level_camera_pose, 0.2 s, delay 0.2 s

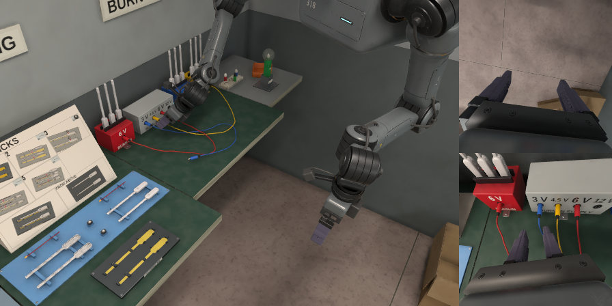R -237 838 1201, -63 74 23, 34 0 94, 32. L 248 731 621, -14 99 7, 56 2 83, 94. Base. Camera 1719, 1 63 77, 100 -2 0
R441710550437574523534500594032 L562683405486599507556502583094 B500500500

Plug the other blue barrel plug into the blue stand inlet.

R456710541431573504506500600032
